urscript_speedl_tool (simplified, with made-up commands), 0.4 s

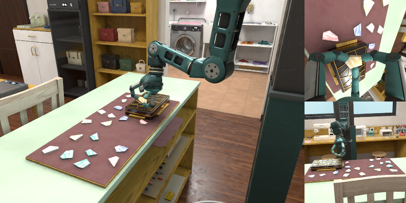R -50 415 964, -44 85 29, -40 -47 78, 35, tips 0 -26 136, 22 13 136, -22 13 136. Base. Camera 506, 0 40 92, 100 0 0

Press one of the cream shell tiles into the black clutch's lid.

speedl(in_tool([-0.179, 0.121, 0.010, -0.02, -0.28, -1.41]), a=5)
rq_move(220)
set_thumb([0.000, 0.000, 0.000])
set_index([0.000, 0.000, 0.000])
set_middle([0.001, -0.003, -0.001])
set_base([0.000, 0.000, 0.000])
